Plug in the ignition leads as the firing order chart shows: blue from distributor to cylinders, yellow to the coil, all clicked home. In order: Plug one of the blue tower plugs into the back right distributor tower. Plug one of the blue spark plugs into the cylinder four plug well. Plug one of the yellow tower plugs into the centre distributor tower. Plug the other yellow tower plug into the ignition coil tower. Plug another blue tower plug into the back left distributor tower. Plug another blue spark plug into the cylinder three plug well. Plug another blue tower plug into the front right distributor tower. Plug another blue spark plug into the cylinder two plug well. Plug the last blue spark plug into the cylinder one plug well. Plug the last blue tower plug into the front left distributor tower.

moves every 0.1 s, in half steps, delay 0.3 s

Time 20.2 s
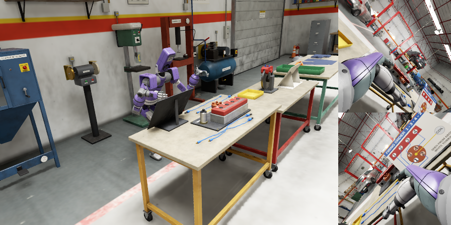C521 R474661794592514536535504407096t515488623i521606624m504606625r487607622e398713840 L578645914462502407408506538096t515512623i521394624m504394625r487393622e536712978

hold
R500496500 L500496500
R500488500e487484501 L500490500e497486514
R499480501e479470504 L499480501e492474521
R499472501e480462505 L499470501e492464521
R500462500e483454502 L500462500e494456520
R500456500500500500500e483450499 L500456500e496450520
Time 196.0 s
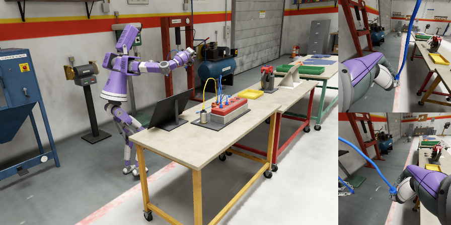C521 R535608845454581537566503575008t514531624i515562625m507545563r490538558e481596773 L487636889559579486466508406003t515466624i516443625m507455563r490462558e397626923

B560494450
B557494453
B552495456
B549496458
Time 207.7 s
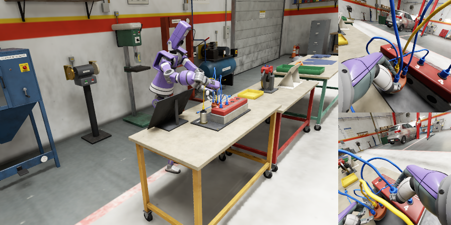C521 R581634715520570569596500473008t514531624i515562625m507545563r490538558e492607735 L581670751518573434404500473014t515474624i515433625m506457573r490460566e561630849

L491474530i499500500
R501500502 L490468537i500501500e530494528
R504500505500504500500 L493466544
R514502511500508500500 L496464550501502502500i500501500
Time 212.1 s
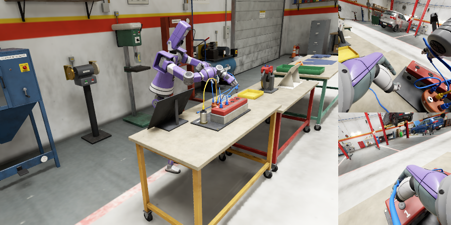C521 R637641755571570503503501400000t515540622i516559624m507545563r490538558e531619758 L596644805511572431401500485015t515474624i515432625m507457574r490460566e588623905

Ri501505500
Ri501506501
Ri501509502
Ri502509502
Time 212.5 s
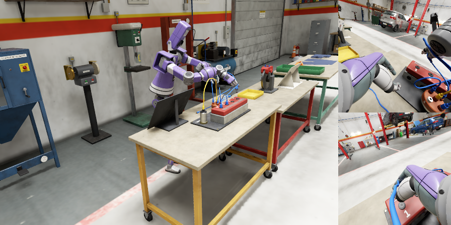C521 R637641755571570503503501400000t515540622i516559624m507545563r490538558e531619758 L596644805511572431401500485015t515474624i515432625m507457574r490460566e588623905

Ri502509502
Ri503509501
Ri503509501
Ri503509500
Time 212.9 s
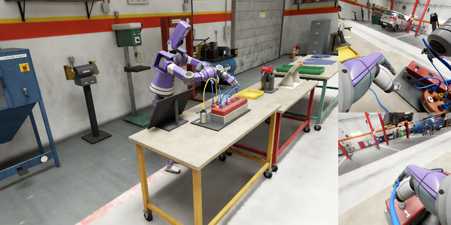C521 R637641755571570503503501400003t515540622i517571626m507546564r490538558e531619758 L596644805511572431401500485015t515474624i515432625m507457574r490460566e588623905

Ri503509500
Ri503509500
Ri502509499
Ri502509499
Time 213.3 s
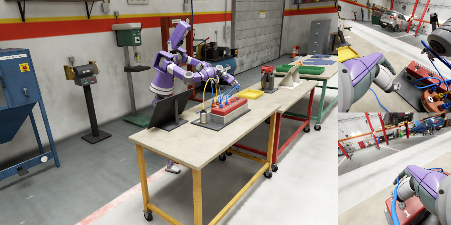C521 R637641755571570503503501400008t515540622i519581627m507546564r490538558e531619758 L596644805511572431401500485015t515474624i515432625m507457574r490460566e588623905

Ri502509499
Ri502509499
Ri502509498
Ri502509498
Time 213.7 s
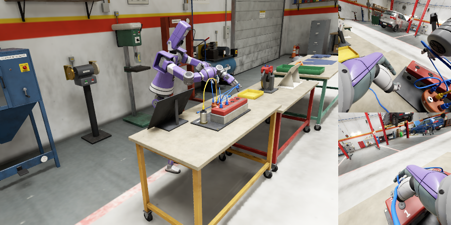C521 R637641755571570503503501400013t515540622i521591627m507546564r490538558e531619758 L596644805511572431401500485015t515474624i515432625m507457574r490460566e588623905

Ri502509498
Ri502509498
Ri502509497
Ri502509497
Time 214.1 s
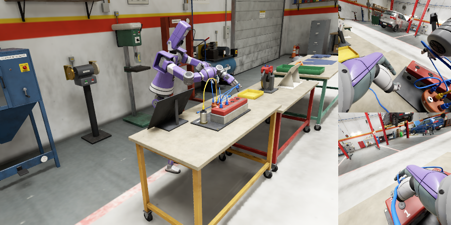C521 R637641755571570503503501400017t515540622i521598626m507546564r490538558e531619758 L596644805511572431401500485015t515474624i515432625m507457574r490460566e588623905

Ri502509497
Ri502509497
Ri502509497
hold
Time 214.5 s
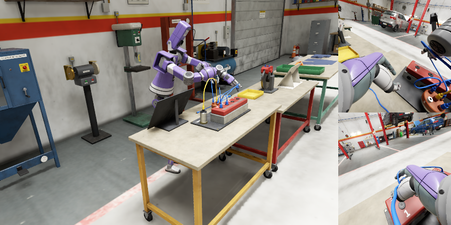C521 R637641755571570503503501400020t515540622i521604624m507546565r490538558e531619758 L596644805511572431401500485015t515474624i515432625m507457574r490460566e588623905

hold
hold
hold
hold
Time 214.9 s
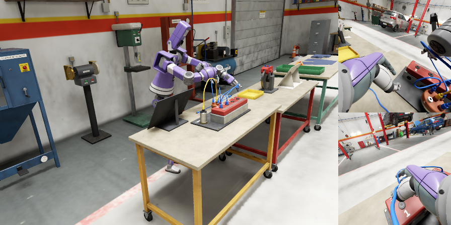C521 R637642755571570503503501400023t515540622i521610622m507546565r490538558e531619758 L596644805511572431401500485015t515474624i515432625m507457574r490460566e588623905

hold
hold
hold
hold
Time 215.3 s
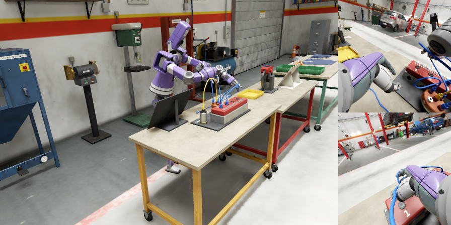C521 R637642755571570503503501400024t515540622i521610622m507546565r490538558e531619758 L596644805511572431401500485015t515474624i515432625m507457574r490460566e588623905

hold
hold
hold
hold
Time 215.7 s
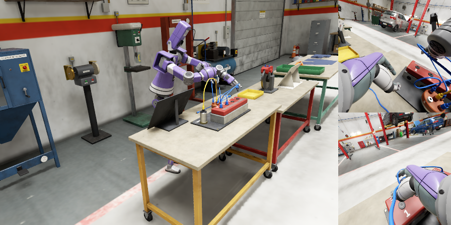C521 R637642755571570503503501400024t515540622i521610622m507546565r490538558e531619758 L596644805511572431401500485015t515474624i515432625m507457574r490460566e588623905

hold
hold
hold
hold
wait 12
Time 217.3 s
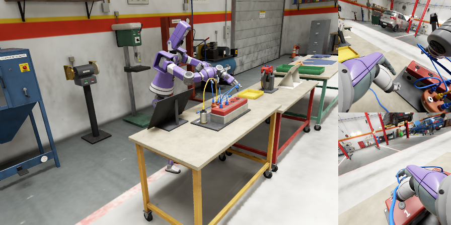C521 R637642755571570503503501400024t515540622i521610622m507546565r490538558e531619758 L596644805511572431401500485015t515474624i515432625m507457574r490460566e588623905

hold
R494496507501496508500e501488493 L515500515500506500500e504488529
R487490515504494514500 L532500534500512500500e503480562
R480486520505494517500 L546502550500518500500e495474588
R476486524506494519500i502504498 L552502558500522500500e488470597
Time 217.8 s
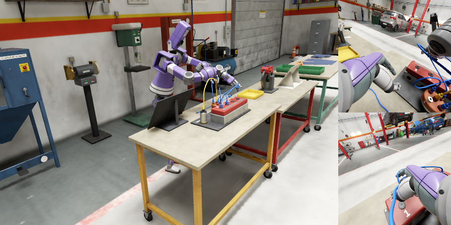C521 R637642755571571503503501400024t515540622i521610622m507546565r490538558e531618757 L596644805510572431401500486015t515474624i515432625m507457574r490460566e588622907

R472486526507494521500i502504498 L556500563498522501500e481464596
R472486526508494523500i502504498 L558502562499522503500
R475482522507494525500i502505497 L556500558500522500500
R475486518505494531500i502504498 L555504556500522500500
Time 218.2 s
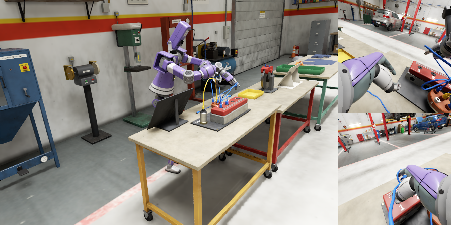C521 R631639760562578509507506400025t515540622i521615620m507545563r490538558e531615756 L606645816500572431400500500015t515474624i515432625m507457574r490460566e586616927

R482484508502498534500i502504497 L551504547500520500500
R488484499501502537500i502505497 L548504540500520500500
R494486492497504538500 L549508537500522500500
R498486486495506537500 L552510534500522500500
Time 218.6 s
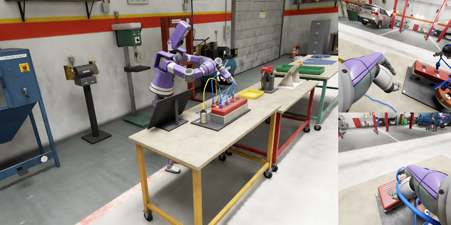C521 R625636764546588514508512401029t515540622i522622616m507545563r490538558e534610757 L618645829488572432401499516015t515474624i515432625m507457574r490460566e582609940

R500488485494508536500i501503498 L553510536500522500500
R500488485496508535500i501503498 L555510535500522500500
R501490487495506528500i501503498 L545508528500518500500
R500492491495504519500i501503497 L530504519500514500500
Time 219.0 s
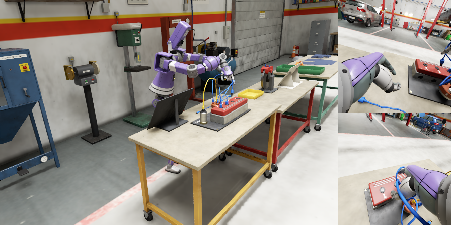C521 R624633762522597511500511401031t515540622i523626614m507545563r490538558e543602765 L629647837477572434405499532015t515474624i515432625m507457574r490460566e582603942

R498496495499502512500i500503497 L516502511500510500500
Ri500503497
Ri500503497
R500500500
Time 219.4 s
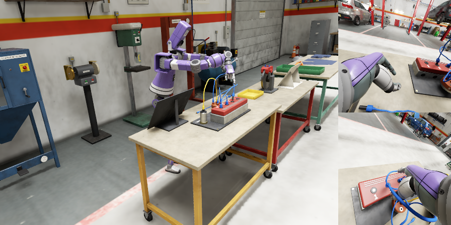C521 R623631759504600508494508400032t515540622i524629612m507545563r490538558e549596772 L637649842470572437410499543015t515474624i515432625m507457574r490460566e582605940

hold
hold
hold
hold
